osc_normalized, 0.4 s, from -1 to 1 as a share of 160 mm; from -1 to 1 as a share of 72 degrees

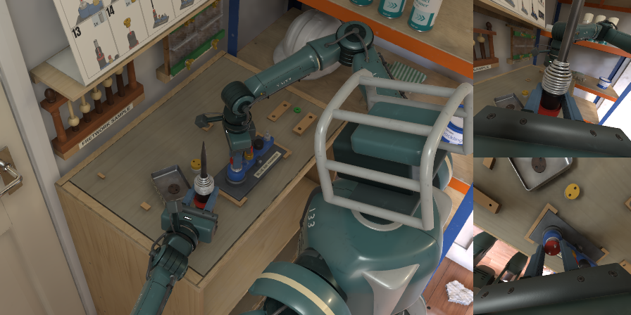R 438 -141 990, -1 0 -100, 77 -64 -1, 30. L 386 44 1089, 32 -94 -9, -95 -32 0, 35. Base. Camera -99 639 2101, 37 -54 -76, -80 -60 4

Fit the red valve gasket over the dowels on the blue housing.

[-0.006, -0.006, -0.062, 0.000, 0.000, 0.000, 0.60, 0.000, 0.000, 0.000, 0.000, 0.000, 0.000, 0.53, 0.000, 0.000, 0.000]
